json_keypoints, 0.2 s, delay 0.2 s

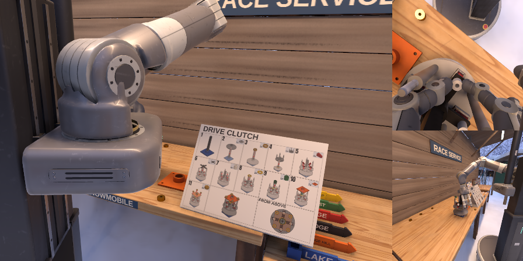R 36 494 157, -1 -20 -98, -99 -11 3, 13, tips 0 -20 176, 30 97 175, 0 16 178, -30 98 175. Base. Camera 172 -490 496, 12 96 -27, 99 -11 5
{"arm": {"points": [37.5, 518.4, 274.1, 52.7, 495.7, 156.1, 20.3, 492.2, 157.2], "thumb": [0.0, -19.9, 175.6], "index": [30.3, 97.2, 174.6], "middle": [0.0, 16.0, 178.1], "ring": [-30.3, 98.2, 174.5]}, "base": [0.0, 0.0, 0.000]}

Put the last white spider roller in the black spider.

{"arm": {"points": [37.6, 517.8, 273.7, 57.2, 495.6, 155.6, 16.0, 491.1, 156.8], "thumb": [0.0, -24.5, 175.7], "index": [30.3, 97.4, 174.5], "middle": [0.0, 21.2, 178.3], "ring": [-30.3, 98.3, 174.5]}}
